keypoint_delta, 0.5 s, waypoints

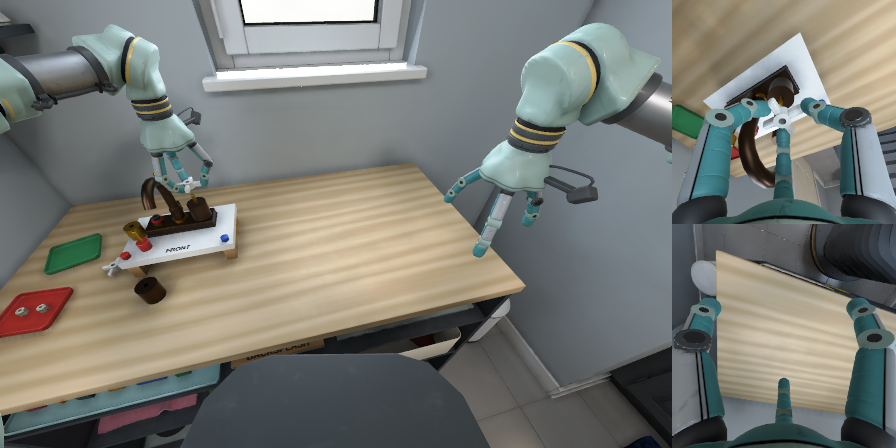R 277 308 334, 0 100 0, -100 0 -1, 142, tips 0 -82 147, 71 41 147, -71 41 147. L -342 320 479, -1 100 0, 97 1 24, 37, tips 0 30 147, 21 -13 145, -21 -13 146. Base. Camera 510, 0 69 72, 100 0 0

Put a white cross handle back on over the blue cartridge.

R500500500501500501501501501 L495505501484500495513500502t500492498i499506498m502505498 B500500500
